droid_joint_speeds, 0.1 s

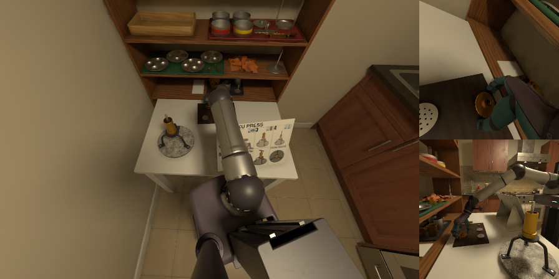R joints 7 82 -22 43 69 39 -76, 776 -111 31, 0 0 -100, 93 36 -1, 72, tips 15 3 125, 24 90 125, 7 90 125, -10 41 65, -21 39 60. Torso joints 725. Base. Camera 9 132 835, 49 -16 -86, -31 -95 0

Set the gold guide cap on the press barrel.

[0.00, 0.00, 0.00, 0.00, 0.00, 0.00, 0.00, 0.25, 0.000, 0.000, 0.000, 0.000, 0.000, 0.000, 0.000, 0.000, 0.000, 0.000, 0.000, 0.000, 0.000, 0.000, 0.000, 0.000, 0.000, 0.000, 0.00]
